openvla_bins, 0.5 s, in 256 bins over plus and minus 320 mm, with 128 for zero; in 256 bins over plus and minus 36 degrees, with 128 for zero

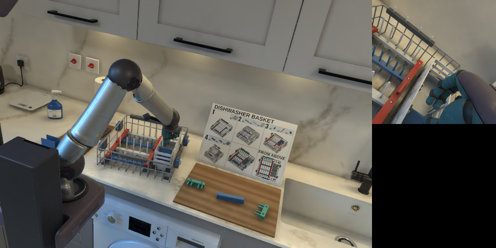R -93 85 1466, -17 82 54, 17 -52 84, 16, tips 15 31 124, 23 62 125, 6 62 125, -10 40 66, -21 39 59. Base. Camera 900, 13 -87 -47

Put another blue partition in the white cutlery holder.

84 105 150 122 135 129 41 128 128 128 128 128 128 128 128 128 128 128 128 128 128 128 128 128 128
